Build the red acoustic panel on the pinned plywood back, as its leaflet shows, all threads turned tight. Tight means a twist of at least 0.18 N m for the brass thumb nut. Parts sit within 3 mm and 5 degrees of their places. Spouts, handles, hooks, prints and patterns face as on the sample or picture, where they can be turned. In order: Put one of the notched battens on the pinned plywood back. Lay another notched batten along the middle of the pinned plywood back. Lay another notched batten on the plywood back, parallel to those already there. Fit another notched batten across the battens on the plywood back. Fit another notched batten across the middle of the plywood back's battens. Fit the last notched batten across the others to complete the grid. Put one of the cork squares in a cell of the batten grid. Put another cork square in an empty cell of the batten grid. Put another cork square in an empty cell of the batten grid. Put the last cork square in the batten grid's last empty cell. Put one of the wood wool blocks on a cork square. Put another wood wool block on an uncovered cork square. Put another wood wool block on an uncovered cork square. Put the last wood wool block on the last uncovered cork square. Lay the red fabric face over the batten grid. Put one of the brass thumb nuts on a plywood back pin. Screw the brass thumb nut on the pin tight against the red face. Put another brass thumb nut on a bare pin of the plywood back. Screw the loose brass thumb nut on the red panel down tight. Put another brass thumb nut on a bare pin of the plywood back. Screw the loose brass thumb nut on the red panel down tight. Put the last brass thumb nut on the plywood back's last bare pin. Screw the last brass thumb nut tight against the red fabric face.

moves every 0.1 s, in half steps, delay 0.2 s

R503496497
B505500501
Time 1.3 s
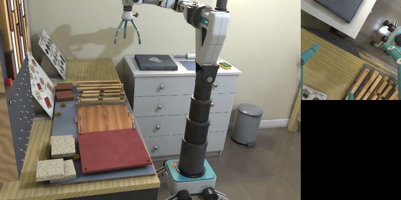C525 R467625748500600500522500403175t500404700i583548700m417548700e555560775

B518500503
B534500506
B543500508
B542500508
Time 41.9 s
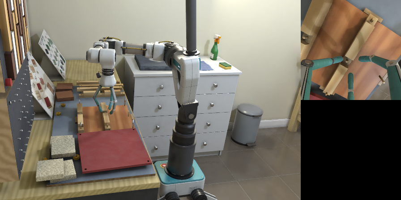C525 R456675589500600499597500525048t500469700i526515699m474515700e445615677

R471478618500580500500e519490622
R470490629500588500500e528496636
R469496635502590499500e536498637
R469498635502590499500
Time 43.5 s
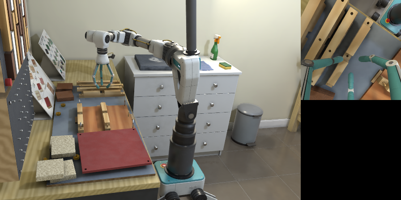C525 R440675656501600500527500404047t500470700i526515699m474515700e471617738

hold
hold
R503510500
R503522500
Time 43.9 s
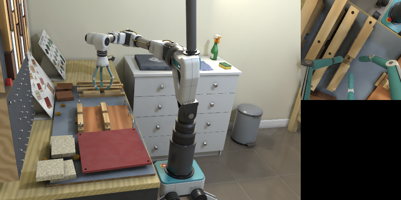C525 R440677657501600500526500404047t500470700i526515699m474515700e471618738

R503532500
R502536499e506508508
R503536497
R503534497
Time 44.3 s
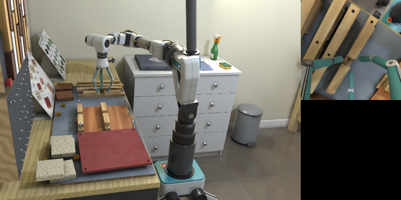C525 R440681657501600500526500404047t500470700i526515699m474515700e471619738

R505532496
R503530495
R502520496
R502512496
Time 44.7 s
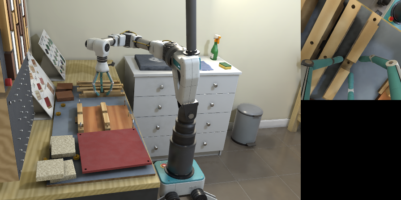C525 R440687657501600500526500404047t500470700i526515699m474515700e471620739

hold
Rt500503500i498499500m503498500
Rt500505500i496498500m505497500
Rt500505500
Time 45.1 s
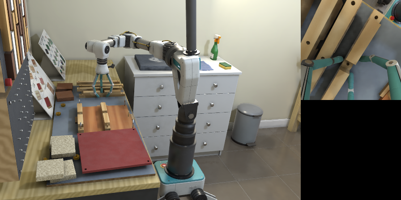C525 R440689656501600500526500404046t500471700i526515699m475514700e471621738

Rt500499500i496498500m505497500
Rt500498500i496498500m505497500
Ri496498500m505497500
Ri496498500m505497500
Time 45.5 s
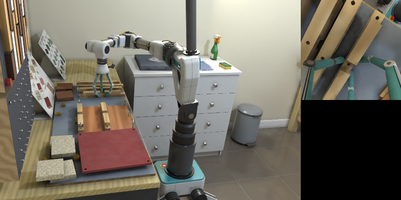C525 R440689656501600500526500404036t500473700i520512699m481511700e471621738

Ri496498500m501500500
Ri496497501
Ri496497500
Ri496497500
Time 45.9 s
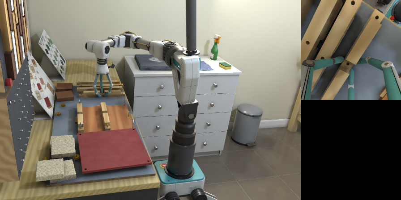C525 R440689656501600500526500404031t500472700i516510700m484510700e471621738

Ri495496500
Ri495496500
Ri494496500
Ri494495499
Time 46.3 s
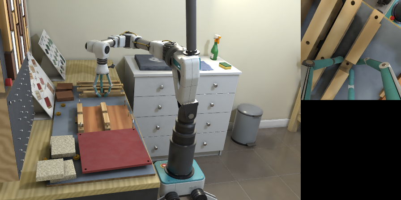C525 R440689656501600500526500404029t500471700i512508701m484510700e471621738

Ri494495499
Ri494494499
Rt500502499i497496498m502498499
Rt500508498i491493495m509494497
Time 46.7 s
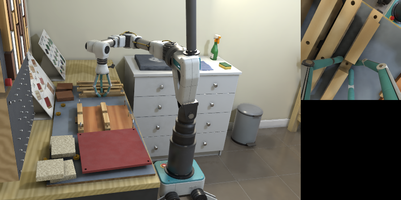C525 R440689656501600500526500404026t500470700i507506701m484510700e471621738

Rt500514496i486490492m515491494
Rt500516496i484488492m515491494
Rt500516496i487487493m509493496
Ri489487494m510493496
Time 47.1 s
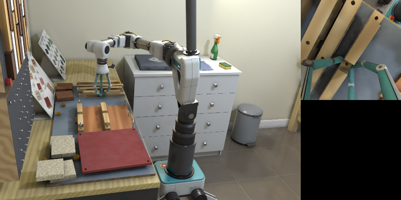C525 R440689656501600500526500404017t500472699i501506698m492506697e471621738

Ri490487494
Ri491486494
hold
hold
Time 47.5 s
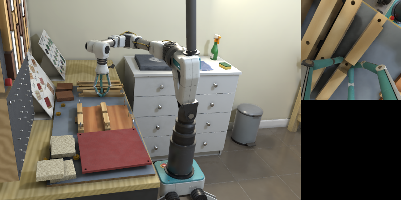C525 R440689656501600500526500404017t500472699i501506698m492506697e471621739

hold
hold
R502496499
hold
Ri491485494
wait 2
R502474499
R503448497i492484494
R505414496
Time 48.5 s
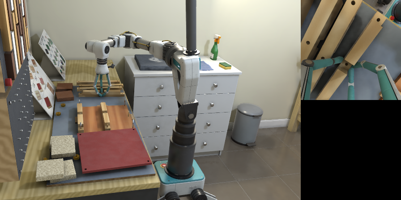C525 R440689656501600500526500404016t500472699i501506698m492505697e471621738

R509394489501498502500
R522398474501486502500
R537418456501468502500
R553450435501450502500e467476457
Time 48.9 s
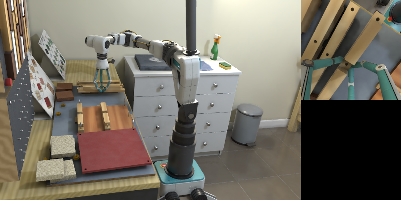C525 R440677656500600500527500404016t500472699i501505698m492505697e470616737

R565472419501438502500
R575488409501432502500i493484494m509493496
R581494404501430502500
R583496402501428502500
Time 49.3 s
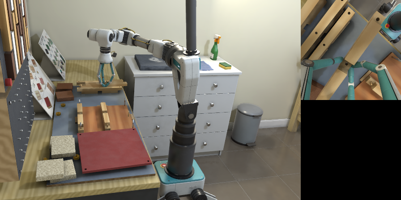C525 R447669646499600501550501413016t500472699i501505698m492505697e464613729

R583496402501428502500
R583498402501428502500
R580498402501428502500e456488401
R581498404501428502500e460490393
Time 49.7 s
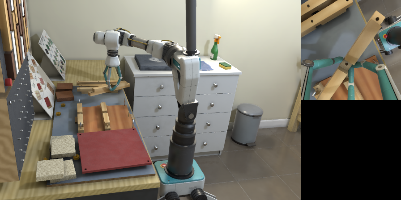C525 R459668631498600501579502438016t500472699i502505698m492505697e455612715

R581498404501428502500i493483495e465488386
R583498402501428502500
R581498404500428503500
R579498405500428503500
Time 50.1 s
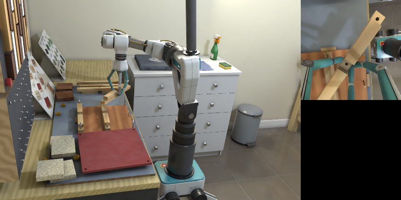C525 R471669616497600501596504473016t500472699i502505699m493505697e448610696

R575498412500430503500
R563504426501442502500
R551508442500458500500
R532508463500476500500
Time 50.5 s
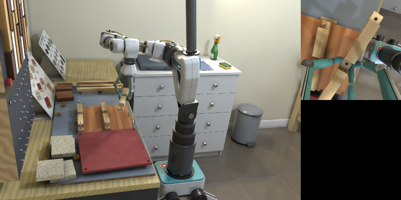C525 R482669602495600500599505510016t500472699i502505699m493505697e446609677

hold
hold
Ri493483494m507492496
hold
